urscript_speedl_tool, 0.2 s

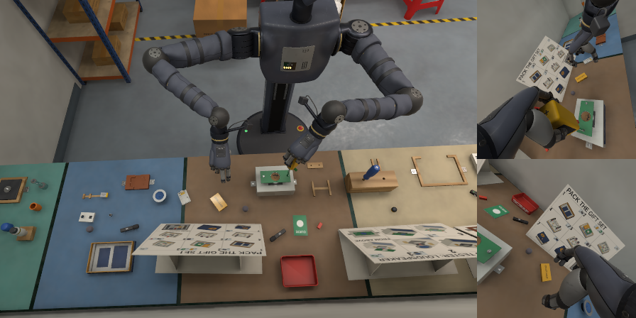R -76 982 419, -4 100 -2, 4 -2 -100, 70, tips 15 4 125, 24 89 126, 6 90 125, -10 40 67, -21 39 59. L 175 895 426, -4 100 1, 75 2 66, 36, tips 14 -20 124, 24 -70 125, 7 -71 125, -10 -43 56, -22 -42 51. Base. Camera 1961, -2 91 42, 100 3 0

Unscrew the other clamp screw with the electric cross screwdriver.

speedl(in_tool([0.000, 0.000, 0.000, 0.00, 0.00, 0.00]), a=5) # right
rq_move(68) # right
set_thumb([0.000, 0.000, 0.000]) # right
set_index([0.000, 0.000, 0.000]) # right
set_middle([0.000, 0.000, 0.000]) # right
set_ring([0.000, 0.000, 0.000]) # right
set_little([0.000, 0.000, 0.000]) # right
speedl(in_tool([0.000, 0.000, 0.000, 0.00, 0.00, 0.00]), a=5) # left
rq_move(199) # left
set_thumb([0.000, 0.000, 0.000]) # left
set_index([0.000, 0.000, 0.000]) # left
set_middle([0.000, 0.000, 0.000]) # left
set_ring([0.000, 0.000, 0.000]) # left
set_little([0.000, 0.000, 0.000]) # left
set_base([0.000, 0.000, 0.00])
